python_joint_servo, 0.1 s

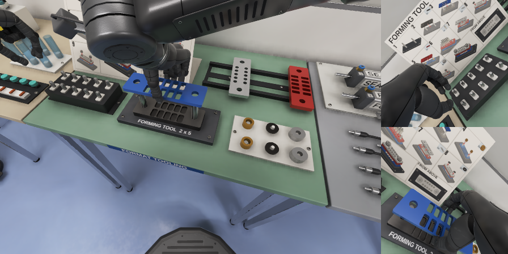R joints 137 3 -106 101 87 -85 111, 470 58 119, 4 -1 -100, 96 -28 4, 54, tips 15 11 125, 24 81 125, 6 81 125, -10 43 56, -22 42 51. L joints 107 71 -74 86 102 -73 -16, 555 399 142, 6 -4 -100, -85 52 -7, 18, tips 15 -31 124, 24 -64 126, 6 -63 125, -10 -40 66, -21 -39 60. Torso joints 175. Camera 160 2 395, 58 -1 -82, 0 -100 0
right.servo_j([2.394, 0.045, -1.844, 1.755, 1.527, -1.479, 1.943])
right.gripper.move(0.054)
right.move_thumb(0.015, 0.011, 0.125)
right.move_index(0.024, 0.081, 0.125)
right.move_middle(0.006, 0.081, 0.125)
right.move_ring(-0.010, 0.043, 0.056)
right.move_little(-0.022, 0.042, 0.051)
left.servo_j([1.865, 1.234, -1.295, 1.495, 1.775, -1.267, -0.276])
left.gripper.move(0.018)
left.move_thumb(0.015, -0.031, 0.124)
left.move_index(0.024, -0.064, 0.126)
left.move_middle(0.006, -0.063, 0.125)
left.move_ring(-0.010, -0.040, 0.066)
left.move_little(-0.021, -0.039, 0.060)
torso.move(0.175)

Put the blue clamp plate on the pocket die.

right.servo_j([2.388, 0.045, -1.847, 1.747, 1.525, -1.476, 1.936])
right.gripper.move(0.040)
right.move_thumb(0.017, 0.041, 0.119)
right.move_index(0.023, 0.065, 0.123)
right.move_middle(0.005, 0.065, 0.122)
right.move_little(-0.021, 0.042, 0.051)
left.move_thumb(0.015, -0.030, 0.124)
left.move_ring(-0.010, -0.040, 0.067)
